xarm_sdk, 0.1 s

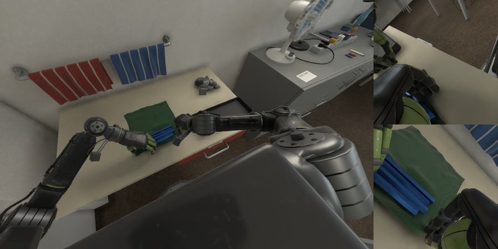R 365 -138 814, 5 2 -100, 97 23 5, 0, tips 15 38 125, 23 49 125, 4 50 126, -13 47 121, -28 49 110. L 350 57 797, -11 -2 -99, 38 92 -6, 59, tips 14 -9 125, 21 -83 125, 4 -83 126, -13 -84 121, -28 -86 109. Base. Head -26 57. Camera 84 -31 1348, 48 -23 -84, -44 -90 0
right.set_servo_cartesian([364.6, -137.5, 814.3, 176.9, -0.3, 103.3])
right.set_gripper_position(0)
right.move_thumb(15.2, 38.2, 125.2)
right.move_index(23.2, 49.3, 125.4)
right.move_middle(4.3, 50.2, 125.6)
right.move_ring(-12.8, 47.2, 121.2)
right.move_little(-27.7, 49.4, 109.5)
left.set_servo_cartesian([349.7, 56.5, 797.2, -176.4, -5.1, 157.6])
left.set_gripper_position(525)
left.move_thumb(13.7, -8.8, 124.6)
left.move_index(20.9, -83.1, 125.2)
left.move_middle(4.0, -83.3, 125.5)
left.move_ring(-12.6, -83.8, 121.4)
left.move_little(-27.7, -85.5, 109.2)
base.move(0.0, 0.0, 0.0)
head.move(-25.8, 57.3)

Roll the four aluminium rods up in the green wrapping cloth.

right.set_servo_cartesian([364.7, -137.7, 814.4, 176.9, -0.2, 103.3])
right.move_thumb(17.8, 62.7, 114.5)
right.move_index(19.5, 35.6, 119.8)
right.move_middle(4.4, 42.8, 121.7)
right.move_ring(-12.8, 47.0, 121.1)
right.move_little(-27.7, 49.3, 109.5)
left.set_servo_cartesian([349.1, 57.0, 795.4, -176.4, -5.2, 164.6])
left.set_gripper_position(533)
left.move_thumb(14.9, -8.3, 124.8)
left.move_index(20.8, -83.1, 125.2)
left.move_middle(4.1, -83.8, 125.5)
left.move_ring(-12.8, -83.6, 121.4)
left.move_little(-27.6, -84.9, 109.2)
